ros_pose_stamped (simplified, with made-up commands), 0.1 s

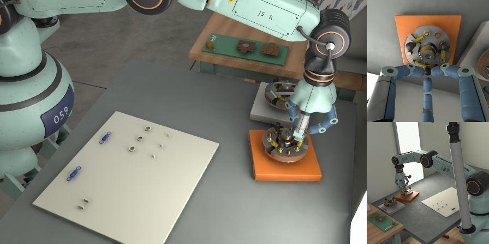R 681 42 85, 0 -1 -100, 22 98 -1, 16, tips 0 -16 133, 14 8 133, -14 8 132. Base. Camera 638 -677 717, -24 70 -67, 95 32 0
pose: {position: {x: 0.6805, y: 0.0420, z: 0.0851}, orientation: {x: 0.109, y: 0.994, z: -0.006, w: 0.001}}
gripper: {position: 0.0160}
thumb: {thumb_x: 0.0000, thumb_y: -0.0161, thumb_z: 0.1327}
index: {index_x: 0.0141, index_y: 0.0077, index_z: 0.1327}
middle: {middle_x: -0.0137, middle_y: 0.0079, middle_z: 0.1324}
base: {forward: 0.0000, left: 0.0000, turn_left: 0.000}

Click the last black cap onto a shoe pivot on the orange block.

pose: {position: {x: 0.6805, y: 0.0420, z: 0.0852}, orientation: {x: 0.109, y: 0.994, z: -0.006, w: 0.001}}
gripper: {position: 0.0104}
thumb: {thumb_x: 0.0000, thumb_y: -0.0111, thumb_z: 0.1327}
index: {index_x: 0.0091, index_y: 0.0057, index_z: 0.1327}
middle: {middle_x: -0.0097, middle_y: 0.0059, middle_z: 0.1324}
